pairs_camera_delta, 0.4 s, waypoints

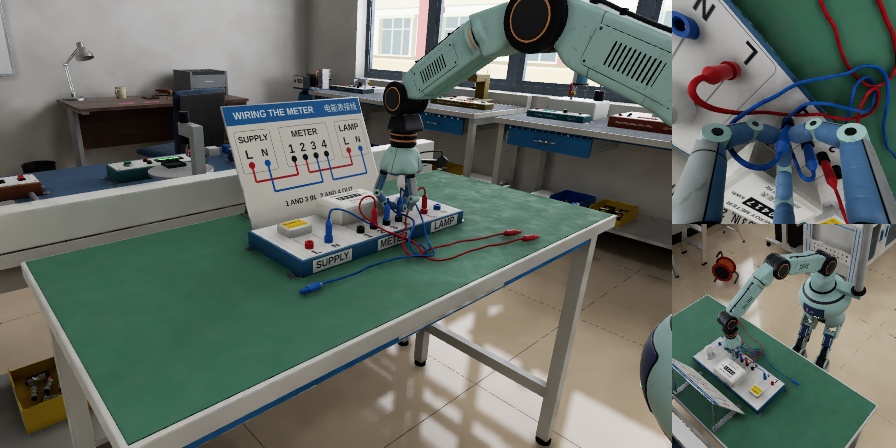R 145 -34 1130, -2 94 35, -53 29 -79, 10, tips 0 -13 132, 12 7 132, -9 5 132. Base. Camera 423, 2 -94 -35

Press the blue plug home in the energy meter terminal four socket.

position x=+0 y=+1 z=-1 rotation rx=+6.9 ry=+0.7 rz=-1.4 grip=-10 thumb thumb_x=+0 thumb_y=+3 thumb_z=-1 index index_x=-6 index_y=-3 index_z=-3 middle middle_x=+5 middle_y=-3 middle_z=-3
